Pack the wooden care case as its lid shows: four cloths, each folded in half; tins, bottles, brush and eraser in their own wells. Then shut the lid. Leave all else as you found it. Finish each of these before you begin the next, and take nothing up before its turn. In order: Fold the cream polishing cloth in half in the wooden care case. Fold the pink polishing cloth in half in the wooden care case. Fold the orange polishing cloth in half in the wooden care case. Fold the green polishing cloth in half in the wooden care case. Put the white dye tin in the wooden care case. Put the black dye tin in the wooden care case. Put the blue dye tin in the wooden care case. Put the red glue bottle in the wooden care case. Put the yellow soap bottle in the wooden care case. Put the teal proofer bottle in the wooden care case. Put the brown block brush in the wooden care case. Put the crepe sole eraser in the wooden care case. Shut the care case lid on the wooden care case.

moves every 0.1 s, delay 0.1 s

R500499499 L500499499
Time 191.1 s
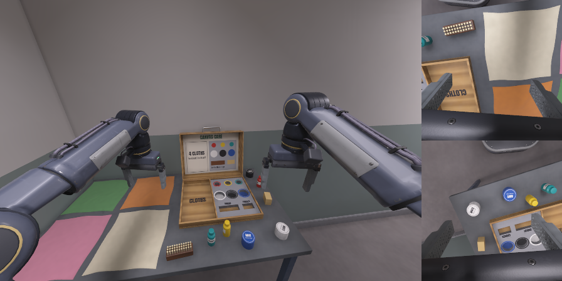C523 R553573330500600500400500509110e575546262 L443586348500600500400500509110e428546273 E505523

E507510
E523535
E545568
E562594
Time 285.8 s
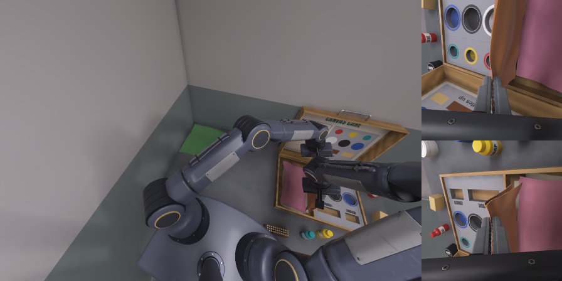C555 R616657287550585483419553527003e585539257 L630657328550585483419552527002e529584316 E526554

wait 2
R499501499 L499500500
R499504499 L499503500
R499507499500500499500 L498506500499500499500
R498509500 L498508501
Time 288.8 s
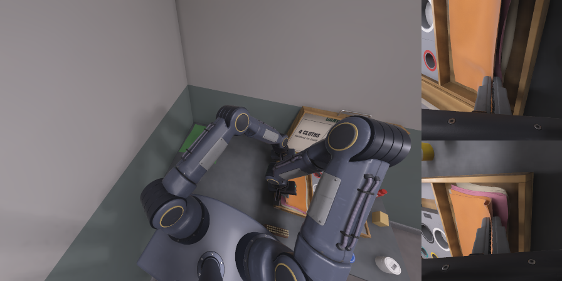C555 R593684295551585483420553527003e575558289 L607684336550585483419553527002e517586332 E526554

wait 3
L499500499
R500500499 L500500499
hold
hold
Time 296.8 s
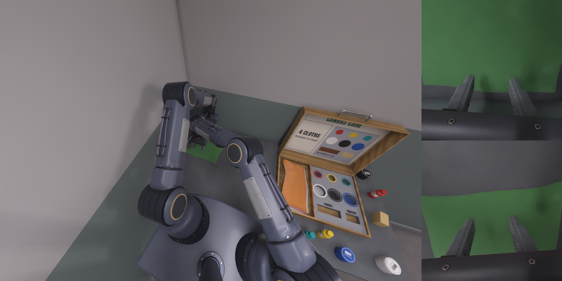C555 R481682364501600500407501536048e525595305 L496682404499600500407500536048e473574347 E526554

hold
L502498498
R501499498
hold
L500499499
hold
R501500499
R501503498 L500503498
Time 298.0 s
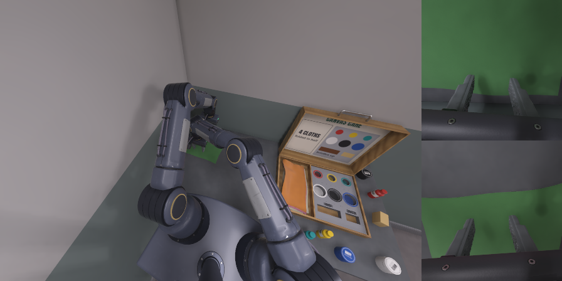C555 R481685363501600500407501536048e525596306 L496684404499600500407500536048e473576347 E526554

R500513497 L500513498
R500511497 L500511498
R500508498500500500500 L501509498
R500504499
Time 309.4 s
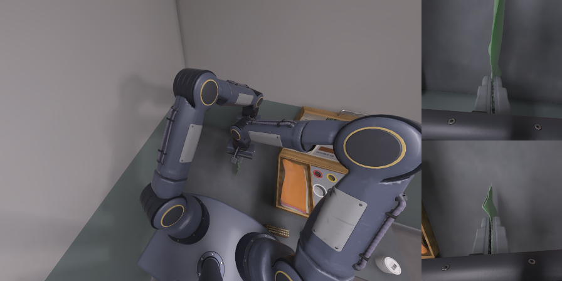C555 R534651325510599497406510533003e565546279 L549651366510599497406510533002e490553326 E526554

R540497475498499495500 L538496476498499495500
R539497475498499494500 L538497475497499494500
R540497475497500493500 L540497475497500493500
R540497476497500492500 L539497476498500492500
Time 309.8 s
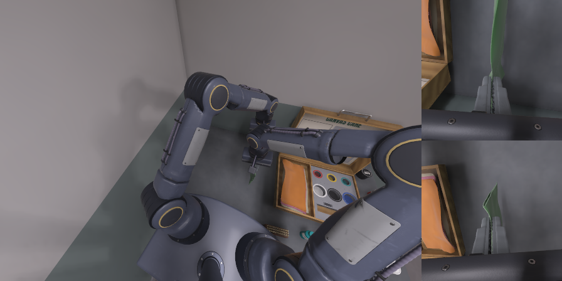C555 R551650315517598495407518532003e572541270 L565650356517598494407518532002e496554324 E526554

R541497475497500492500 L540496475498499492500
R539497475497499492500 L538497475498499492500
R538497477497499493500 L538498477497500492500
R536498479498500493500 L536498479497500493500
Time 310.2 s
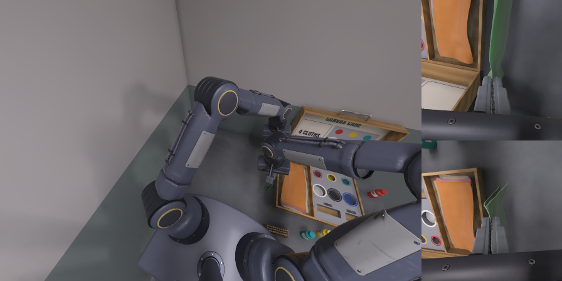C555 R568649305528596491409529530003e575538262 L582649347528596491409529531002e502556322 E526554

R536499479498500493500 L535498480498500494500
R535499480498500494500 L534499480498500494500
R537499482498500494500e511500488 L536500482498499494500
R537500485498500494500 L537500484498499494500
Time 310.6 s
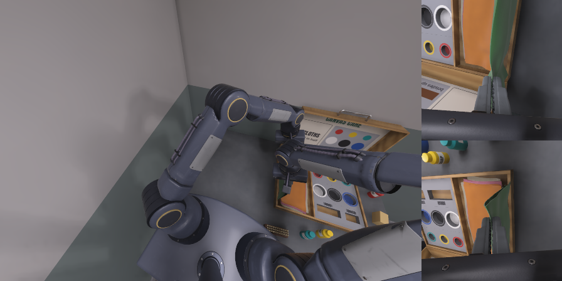C555 R583649297536593488412538530003e579536255 L597649339536593487412538530002e509560321 E526554

R537501486498500494500 L537500486498500494500
R535500487498500494500 L535500488498500494500
R533501488498500495500 L533501489499500494500
R530501490498499495500 L530501490499500495500
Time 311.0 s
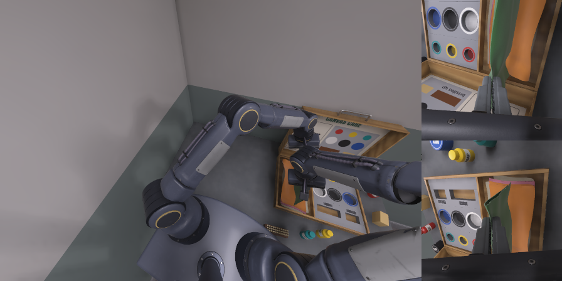C555 R599649292543589485415545528003e582536251 L612649333543589485415545528002e517567319 E526554

R528502491498499495500 L527502491499500495500
R522503493499500496500 L522503492499500496500
R519504493499500497500 L518504493499500497500
R515506494 L515506494499500497500
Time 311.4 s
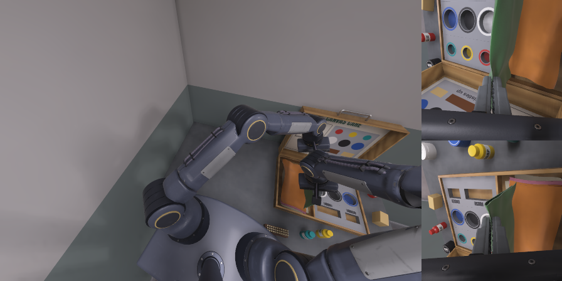C555 R610651288548586484418550527003e584537251 L624651330547587484418550527002e524574317 E526554

R512508495500500498500 L513508495
R509508496500500498500 L509508496500500498500
R507507497 L506507497
R504505498500500499500 L504505498
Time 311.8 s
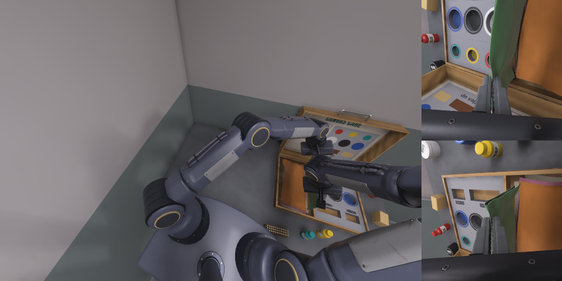C555 R616654286550585483419552526003e586538253 L629654328550585483419553527002e528580316 E526554

R501503499 L502503498500500499500
R500501499
hold
L499499500
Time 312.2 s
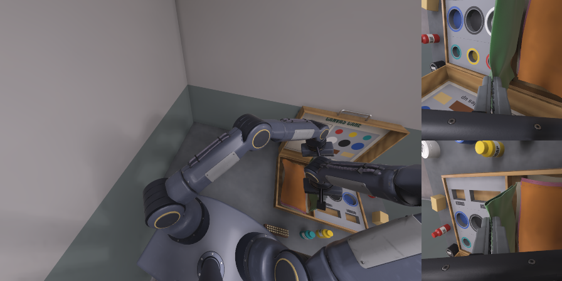C555 R617656286550585483419553526003e586539255 L630656328550585483420553527002e529582316 E526554

hold
hold
hold
hold
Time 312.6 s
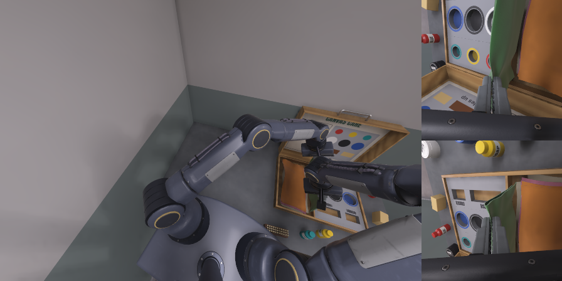C555 R617656286550585483419553526003e586539255 L630656328550585483420553527002e529582316 E526554

R497499500 L498499500
L497499500
R497499500
hold
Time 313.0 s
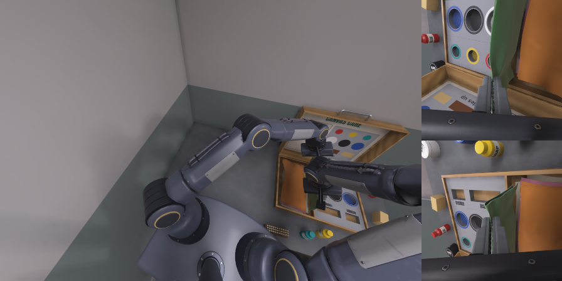C555 R616656286550585483419553526003e586539255 L630656328550585483420553527002e529582316 E526554

hold
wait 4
R499502500 L498501500
R499504500 L499503500
R499507500 L499507501
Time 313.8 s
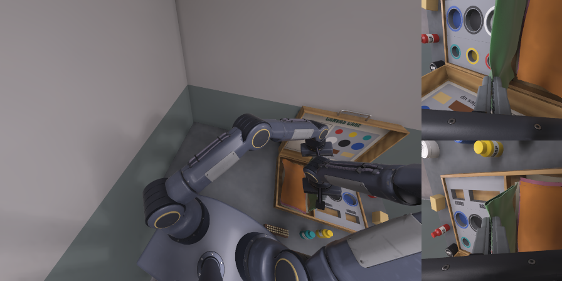C555 R616656286550585483419553526003e586539255 L630656328550585483420553527002e529582316 E526554

R498509500 L499508501499499500500
R496510501 L497510501
R495511501 L495510501
R492511502 L492511502
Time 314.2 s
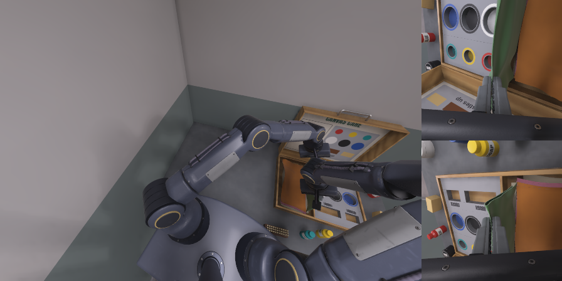C555 R616661287550585483419553526003e587541259 L629660328550585483419553526002e529584316 E526554

R489512502 L489511503
R488511503 L488511503
R488512504 L487511503
R487512504 L487512504
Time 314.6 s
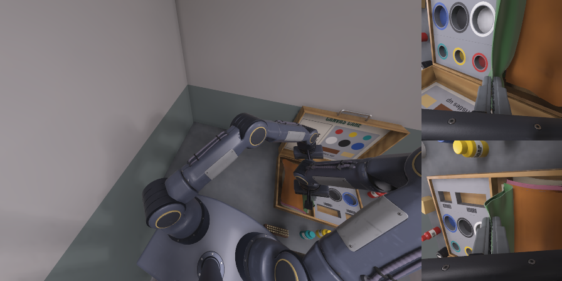C555 R612666288550585483419553526003e586544266 L626666330550585483419553526002e527584319 E526554

R487511504 L487512504
R486511503 L486511503
R486511504 L486511504
R486511504 L486510504
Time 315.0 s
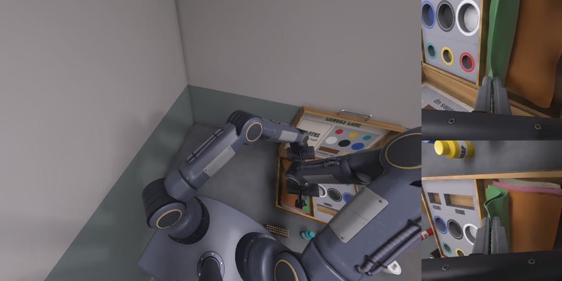C555 R607671290550585483419553526003e584547272 L620671331550585483419553526002e525584322 E526554

R486511504 L486510504
R486510504 L486510504
R487509504 L486510503
R487509503 L487509503
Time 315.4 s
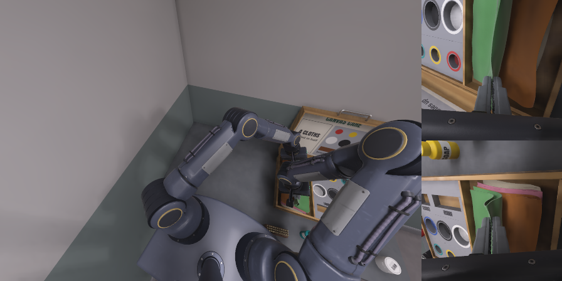C555 R602676292550585483419553526003e582551279 L615676333550585483419553526002e522584325 E526554

R487509503 L487509503
R487509504 L487508504
R488508504 L487507504
R488508503 L488507503
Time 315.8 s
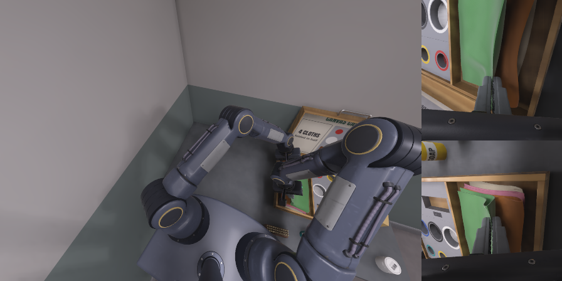C555 R597680293550585483419553526003e579554284 L610679335550585483419553526002e519584328 E526554

R489506502 L489506503
R491504502 L492504502
R494503501 L494503501
hold
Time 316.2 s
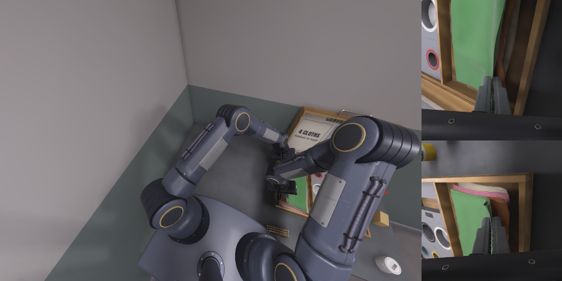C555 R593682295550585483419553526003e576557288 L607682336550585483419553526002e517584331 E526554

L498500500
R499499500
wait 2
R499499499500501499516 L499499500501500500516
R498498499 L499498500501501500500
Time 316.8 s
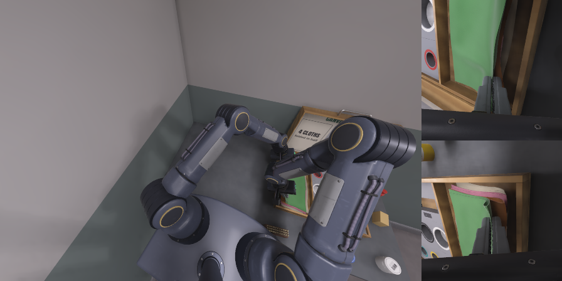C555 R592683295550585483419553526003e576557288 L606682336550585483419553526002e516584331 E526554

hold
hold
R499498500 L499499500
R498498500 L498498500
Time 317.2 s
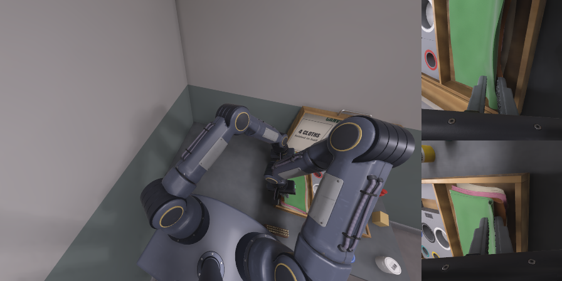C555 R592682295551585483420553527015e576557289 L606682336550585483420553527018e516584331 E526554

R496497501 L496496500
R495495501 L495495501
R494493502 L494493501
R492492501 L493492501
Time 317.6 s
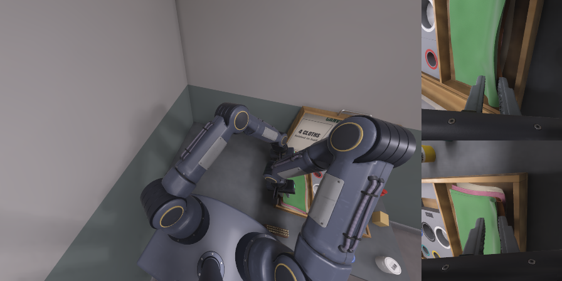C555 R591681295551584483420554527019e575556288 L605681337550585483420553527018e515583331 E526554

R491490501 L492490502
R491489502 L490489502500500501500
R490488503500500502500 L489487502501500502500
R488486503501500503500 L489485502501500502500
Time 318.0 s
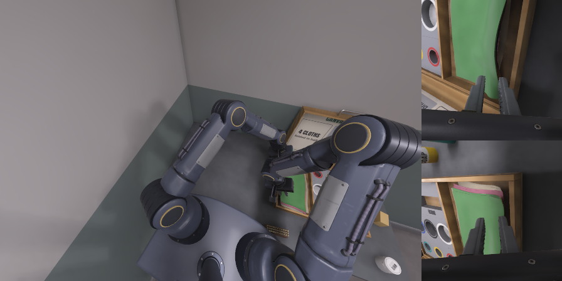C555 R588677296551584483420554527019e574554286 L602677338550585483419553527018e513579332 E526554

R488484503501500503500 L488483503501500503500
R487482503501500504505 L487482503501500505505
R486480503502500506500 L487480503502500506500
R486478503503500508522 L487477503503500508523
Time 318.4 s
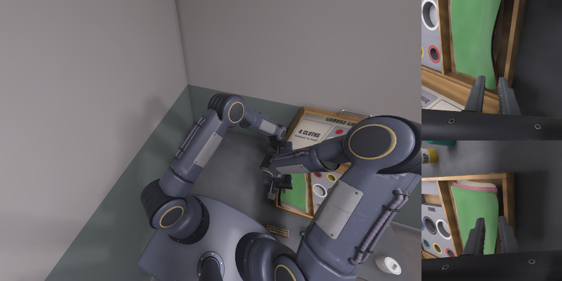C555 R583671298546587484417549528019e575549280 L597671339546588484417548528018e510572330 E526554

R484474504504500511500 L487473503504500512500
R484472504505500514520 L486470503505500514527
R487473503504500513500 L485473503505500513500
R490475502504500512505 L484476504504500512504
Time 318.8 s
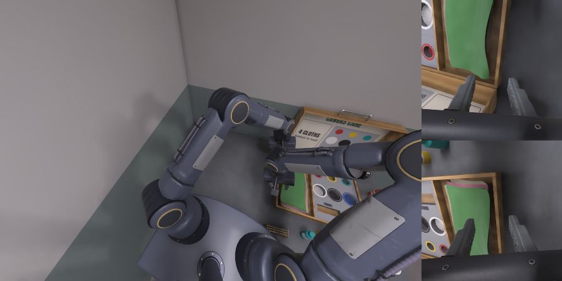C555 R577661300533594489411534530051e580542267 L592661341532594489411534530051e511564322 E526554

R493479502503500509500 L482481505503500509500
R496482501502500507504 L480484505503500507504
R498483500502500505500 L476486505503501505500
R498483500502500505504 L474486504502501505503
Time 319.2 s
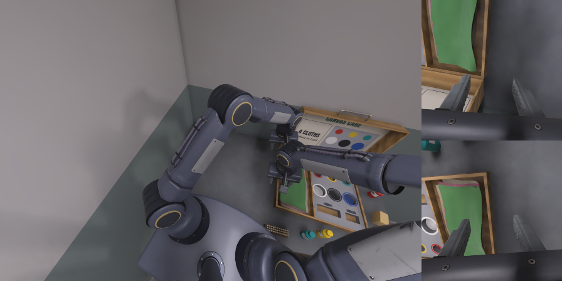C555 R574652301519598493407520531060e584538254 L584652343519598494407520531059e510558317 E526554

R498483500502500505500 L471486504502501505500e484487499
R498484501501500505503 L469487505502501505500
R498484501501500504500 L466487506502501505500
R498485500501500504503 L464488506502502504504
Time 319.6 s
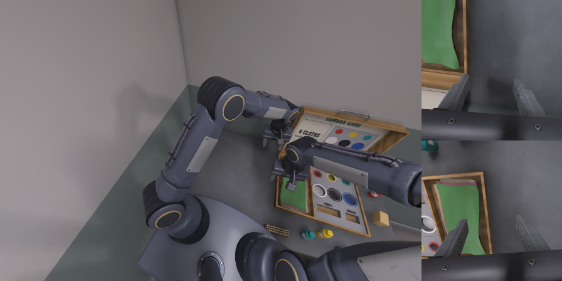C555 R573645301512599496406512531067e585536246 L573647345512599497406512533062e503552316 E526554

R498486500502500504500 L461489505502502504500
R498487500502501504500 L459490505501502504500
R499488501501501503500 L456490506501502504500
R499489502501500502504 L454491507501502503503
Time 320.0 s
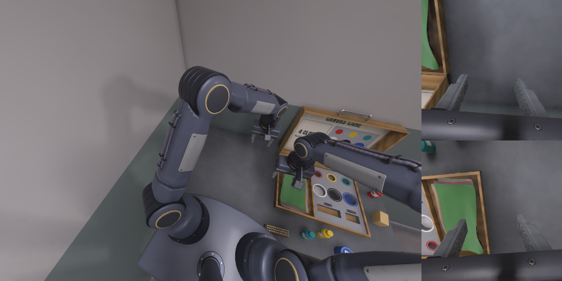C555 R573639301506600498405506532070e585535240 L557642348506600499407506536066e494546314 E526554

R499490502501500502500 L451492507501502503500
R500491501501500502500 L449493507501502503500
R500492501500500502500 L448494506500503502500
R500493501500500502500 L446495506500503502500
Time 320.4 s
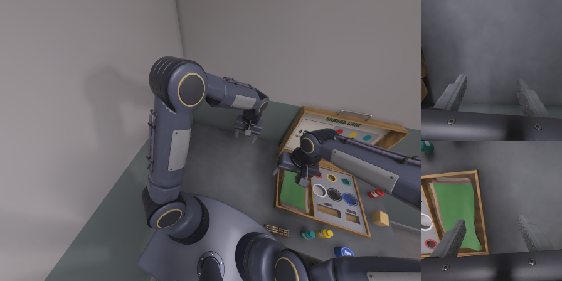C555 R573635302503600500405503532074e585535237 L537639351502600501408502539069e481540312 E526554

R500495502 L447496507500503502500
R501497502 L453497506
L461498505500502501500
R501499501 L471499503
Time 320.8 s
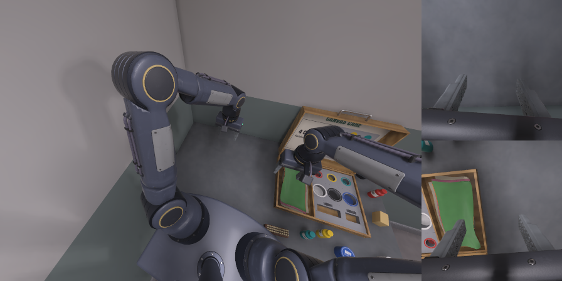C555 R574633303501600499405501532074e586535237 L516637354500600501409500542069e467536309 E526554

L485499501
hold
hold
L500500499
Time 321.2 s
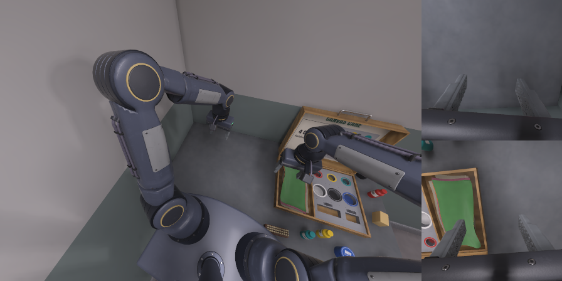C555 R574633304501600499405501532074e586535237 L509637355500600501410500543069e463536307 E526554

hold
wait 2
R500500498 L500500499
hold
hold
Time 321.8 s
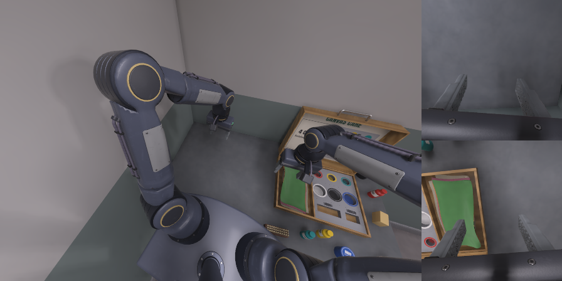C555 R574633304501600499405501532074e586535237 L509637355500600501410499543069e463536308 E526554

L500499499
hold
B500498500
B499492501
B497483503
B494474504
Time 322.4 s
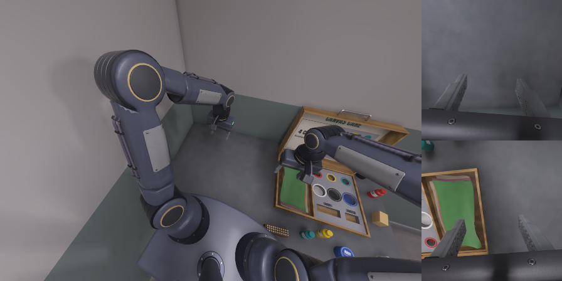C555 R574633303501600499405501532074e586535237 L509638355500600501410500543069e464536307 E526554

B493465505
B491457506
B490449508
B489445508
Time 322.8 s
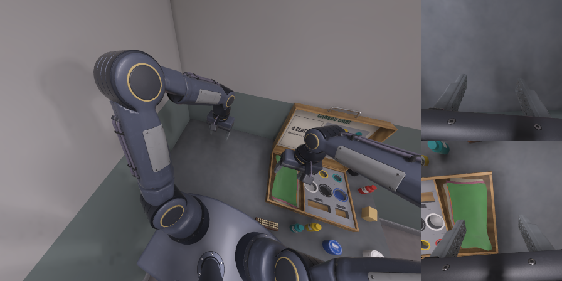C555 R574633303501600499405501532074e586535237 L509638354500600501410500543069e464536307 E526554

B488438509
B487434510
B487431511
B487428511
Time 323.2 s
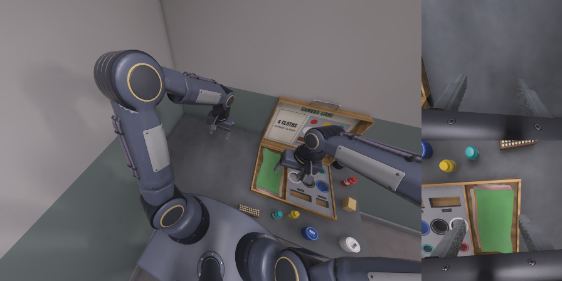C555 R574633303501600499405501532074e586535237 L509637355500600501410500543069e463536308 E526554

B486428510
B486430510
B487432510
B487433510
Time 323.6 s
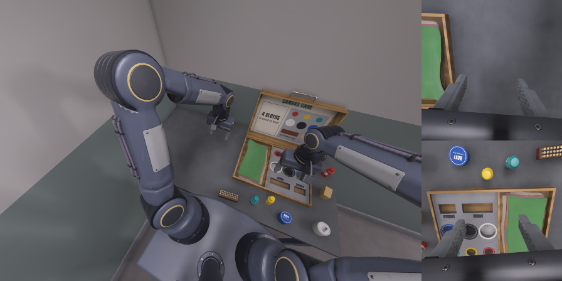C555 R574633304501600499405501532074e585535237 L509637355500600501410499543069e462536308 E526554

B488439509
B489444509
B491451507
B492457506
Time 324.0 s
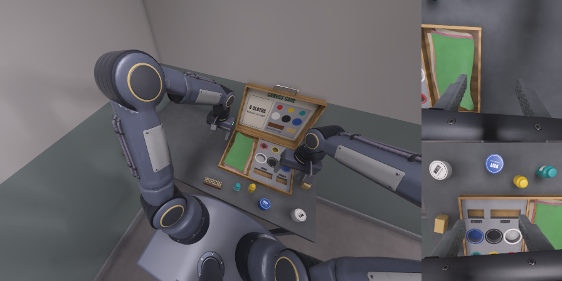C554 R574633304501600500405501532074e585535238 L509637355500600501410499543069e462536308 E526554

B493466505
B495475504
B497484502
hold
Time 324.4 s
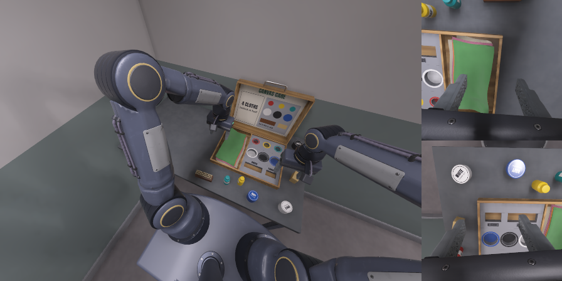C554 R574633304500600500405501532074e585535238 L509637355500600501410499543069e462536308 E526554

hold
hold
hold
hold
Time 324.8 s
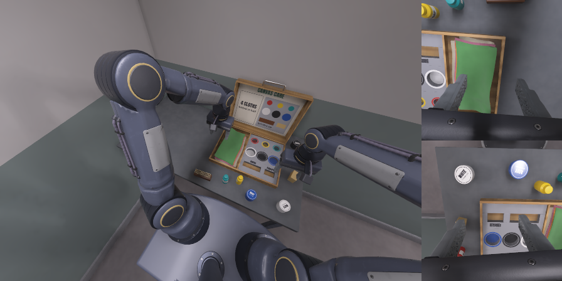C555 R574633303501600499405501532074e586535237 L509638355500600501410499543069e463536308 E526554

E498500
E483497
E454491
E423484
